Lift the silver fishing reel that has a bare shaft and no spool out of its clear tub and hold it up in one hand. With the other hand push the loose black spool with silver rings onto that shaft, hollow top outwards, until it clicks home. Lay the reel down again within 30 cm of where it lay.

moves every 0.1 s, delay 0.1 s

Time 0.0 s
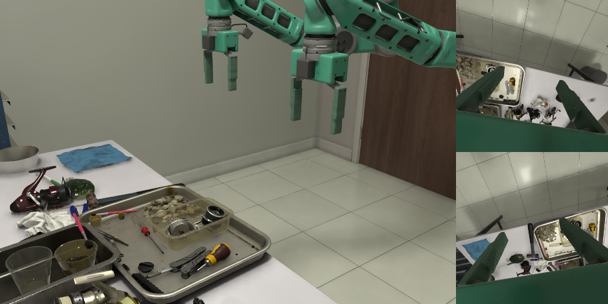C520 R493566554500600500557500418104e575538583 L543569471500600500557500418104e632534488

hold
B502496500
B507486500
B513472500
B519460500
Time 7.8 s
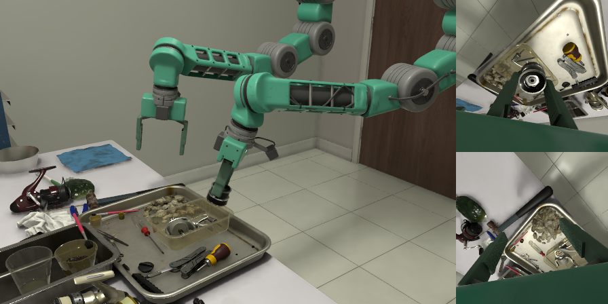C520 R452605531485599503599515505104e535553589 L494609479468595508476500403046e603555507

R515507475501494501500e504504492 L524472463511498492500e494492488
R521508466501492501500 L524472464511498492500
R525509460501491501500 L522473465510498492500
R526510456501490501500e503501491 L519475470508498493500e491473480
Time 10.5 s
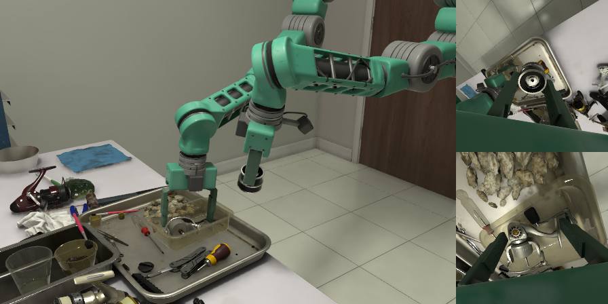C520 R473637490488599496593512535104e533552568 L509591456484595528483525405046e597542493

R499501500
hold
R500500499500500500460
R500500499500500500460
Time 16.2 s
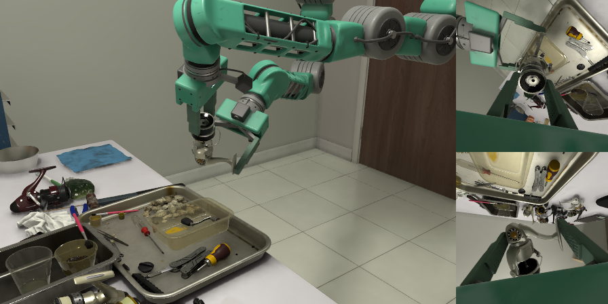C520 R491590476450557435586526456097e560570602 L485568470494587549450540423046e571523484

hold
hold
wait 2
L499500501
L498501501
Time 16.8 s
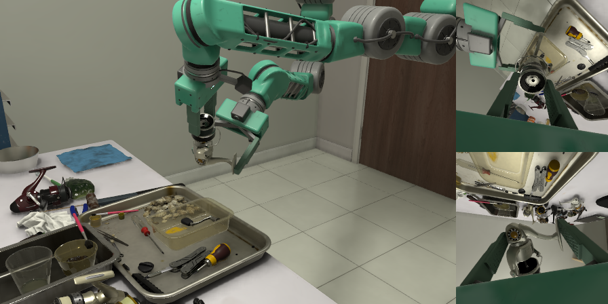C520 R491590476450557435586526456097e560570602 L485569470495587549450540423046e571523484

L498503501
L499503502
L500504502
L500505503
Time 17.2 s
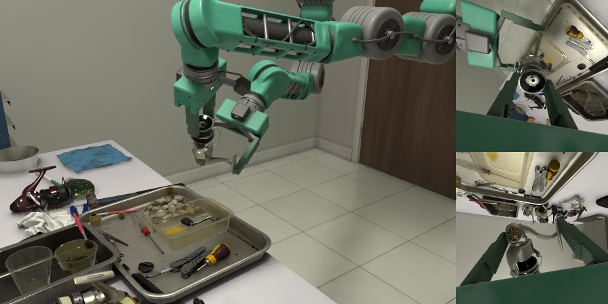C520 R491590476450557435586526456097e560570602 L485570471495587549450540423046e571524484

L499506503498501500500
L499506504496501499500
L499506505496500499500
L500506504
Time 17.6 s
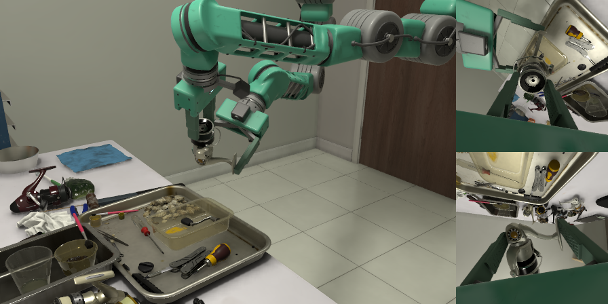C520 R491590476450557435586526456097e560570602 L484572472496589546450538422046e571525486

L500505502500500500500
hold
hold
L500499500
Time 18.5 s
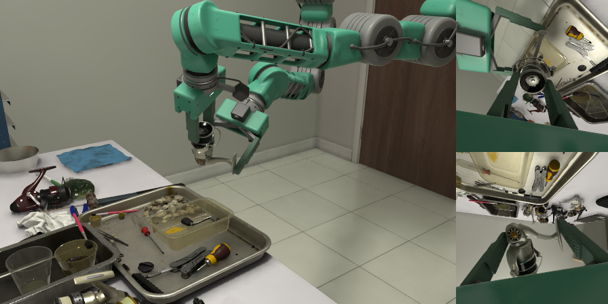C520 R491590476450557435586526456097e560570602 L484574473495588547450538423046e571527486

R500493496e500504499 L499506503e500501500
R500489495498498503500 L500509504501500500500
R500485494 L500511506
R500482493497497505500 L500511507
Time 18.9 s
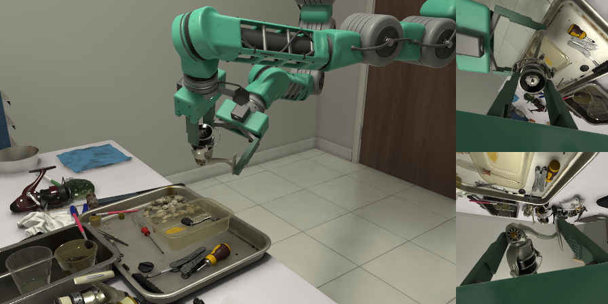C520 R491591476450557435586525456097e560571602 L484575473494587548449539423046e572527486

R500480492 L501513508
L501514508
hold
hold
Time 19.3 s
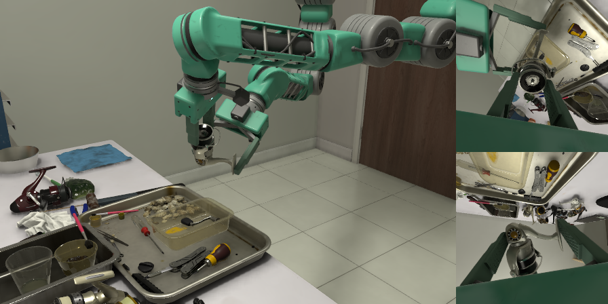C520 R491591476450558435586525456097e560571602 L484575473494587548449539423046e571527486

R500479491
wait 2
R500484494497497505500 L501511506
R500489496498498504500 L501507504
R500493498499498503500 L501504502
R500497499499499502500 L501501501
R500498500 L501500500
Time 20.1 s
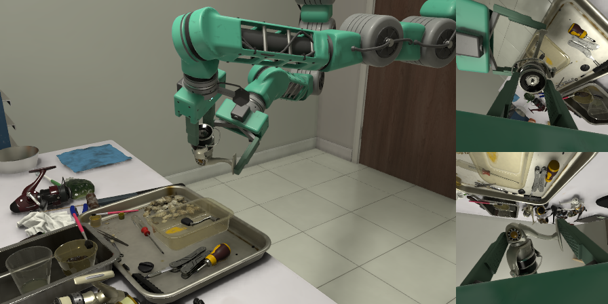C520 R491590476450557435586525456097e560571602 L484575473494587548449539423046e572527486

R500500501500500501500 L501499500
L501499499
L500499499500500500500
L500499499
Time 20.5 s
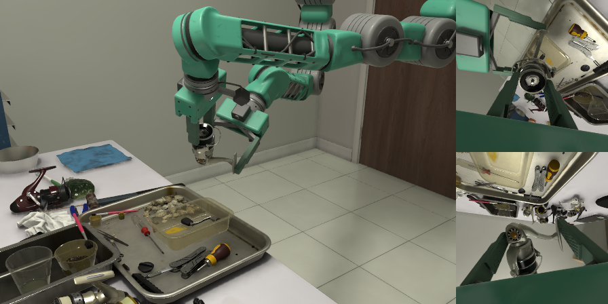C520 R491590476450557435586526456097e560571602 L484575473494587549450540423046e572527486

hold
hold
L500499499500500500514
hold
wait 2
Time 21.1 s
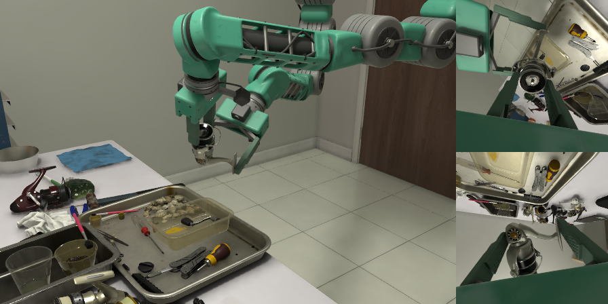C520 R491590476450557435586526456097e560571602 L484575473494587549450540423046e572527486

hold
hold
R500498499
hold
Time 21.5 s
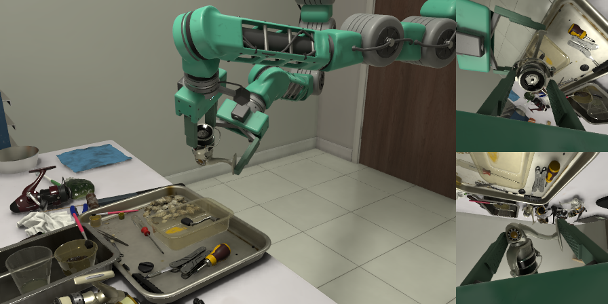C520 R491590476450557435586526456097e560571602 L484575473494587549450540423060e572527486

hold
L500497499
L501493497
R499501501500499500500 L504487492499500500500
R497503501502498499500 L509484487498500499500
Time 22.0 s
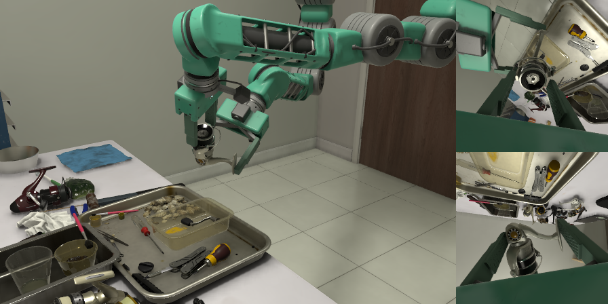C520 R491590476450557435586526456097e560571602 L485573472494587549449539423060e572525485

R495506503505496498500 L521488483495500499500
R492508504507495497500 L532495481491500499500
R491513507510493496500 L540500481489500499500
R489515509512492495500 L540501482489500498500
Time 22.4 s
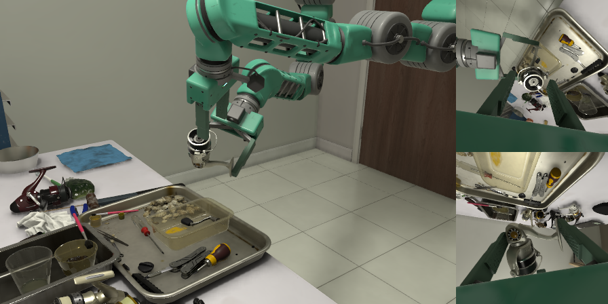C520 R488594477456564437590526464097e557569600 L495568465495592540450532420060e580527487

R487516509513491495500 L534501484491500498500
R486516509514491495500 L526500487493500499500
R487517510514490495500 L518501491495501499500
R486516510514490494500 L511501495497501499500
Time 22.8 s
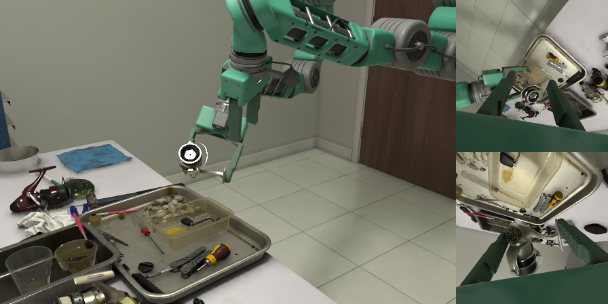C520 R483601481470579447595524482097e551566593 L508569459495596528451523416060e589530490

R486517511514491494500
R486516510514491494500 L501499499
R487520511514490495500
R487522511513490495500
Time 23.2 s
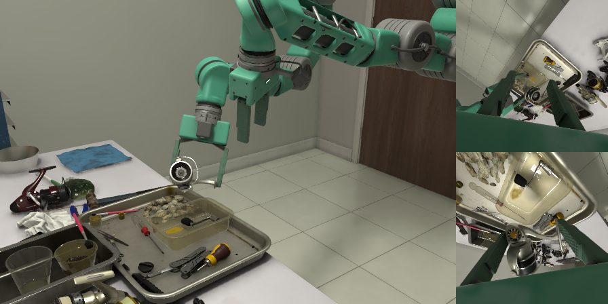C520 R478609486485591461599516500097e542561585 L510569458496596527450521416060e590530490

R491532509513491495500
R494538506511493496500
R497541503507496497500
R499537501
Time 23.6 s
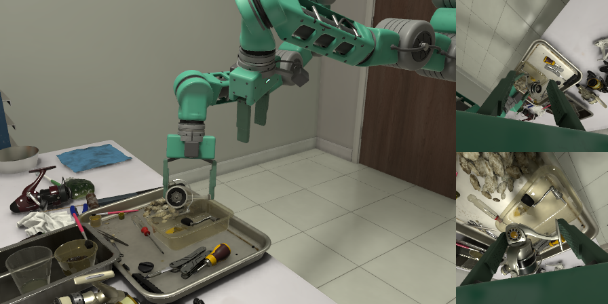C520 R474624489496597477599507515097e535557577 L510569458496596527450521416060e590530490

R500528501
R501520500
R500513499
R499509499
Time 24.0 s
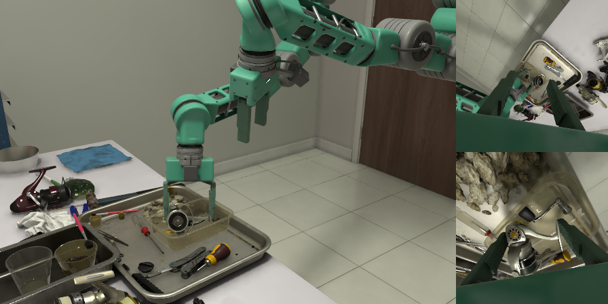C520 R474635489497597478599507515097e535558576 L510569458497596527450521416060e590530490

R499504500
hold
hold
R501502501500500500510
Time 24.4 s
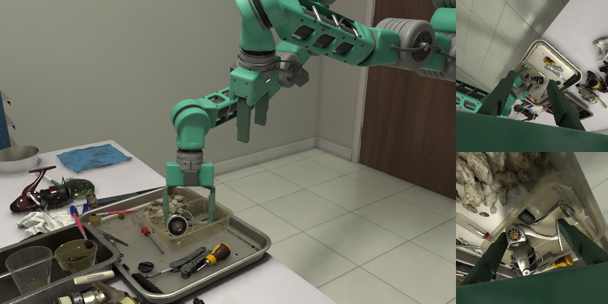C520 R474636489496597477599507515097e535558576 L510569458497596527450521416060e590530490

hold
hold
R501502501500500499500
hold
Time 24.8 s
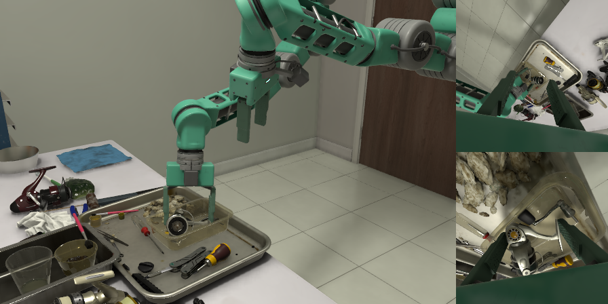C520 R474636489496597477599508515098e535558576 L510569458497596527450521416060e590530490

hold
R500498499
R500495500
R500491502
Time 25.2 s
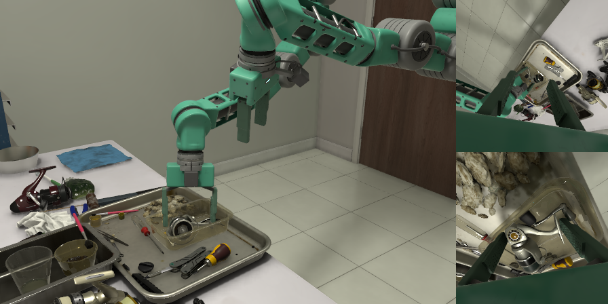C520 R474637489496597477599507515104e535558576 L510569458497596527450521416060e590530490

R500484504
R501475505
R500465505
R500459505
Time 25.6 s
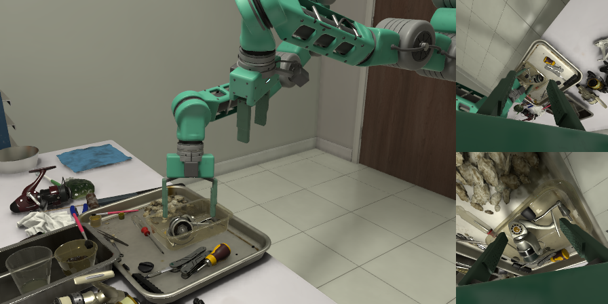C520 R474628491496597477599507515104e536558579 L510569458497596527450522416060e590530490

R500460503
R501466501
R501476500
R500485500
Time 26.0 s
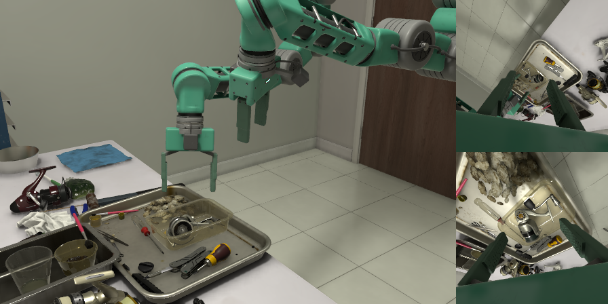C520 R474612492496597477599507515104e537556580 L510569458497596527450522416060e590530490

R500494500
hold
R500500500
hold
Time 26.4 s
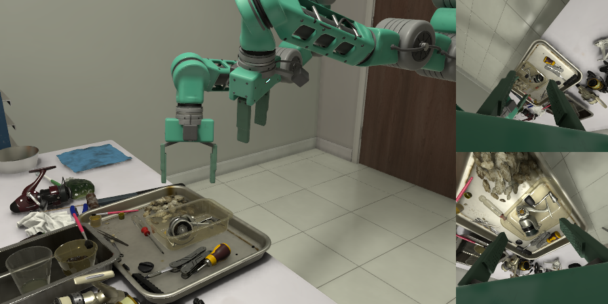C520 R474610492496597477599507515104e537556579 L510569458497596527450521416060e590530490

hold
hold
hold
hold
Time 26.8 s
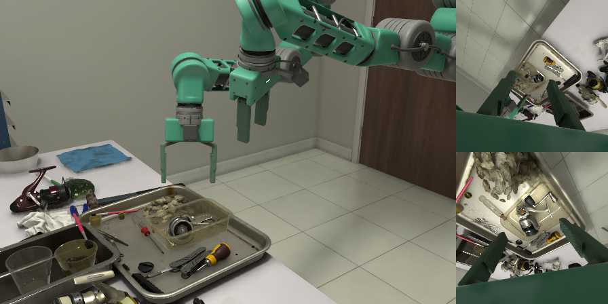C520 R474610492496597477599507515104e536555579 L510569458497596527450521416060e590530490

hold
hold
hold
hold
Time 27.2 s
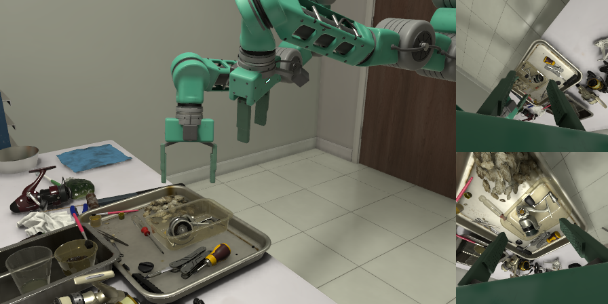C520 R474610492496597477599507515104e536555579 L510569458497596527450521416060e590530490

done
